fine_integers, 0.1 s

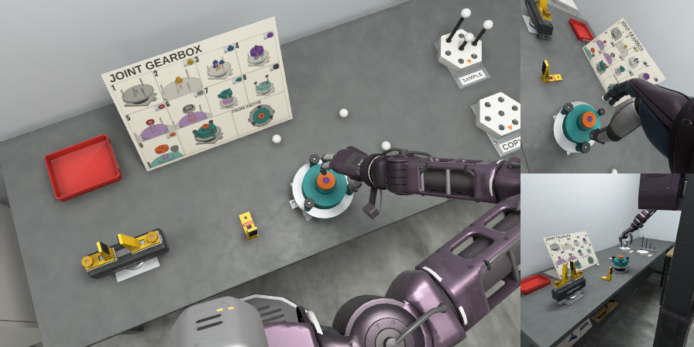R 371 -285 230, 0 1 -100, 81 58 0, 56, tips 13 5 104, 20 74 106, 5 73 105, -8 34 55, -18 33 49. Base. Camera 111 -36 1207, 31 -9 -95, -28 -96 0
37092,-28500,22955,-14368,-27878,-99,5636,1298,453,10424,2032,7371,10558,489,7326,10537,-843,3405,5467,-1782,3266,4911,0,0,0

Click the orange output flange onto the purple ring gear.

35626,-28546,23253,-14300,-27875,-77,5634,1304,455,10421,2037,7433,10543,572,7325,10537,-843,3405,5567,-1734,3275,4926,-20,11,1
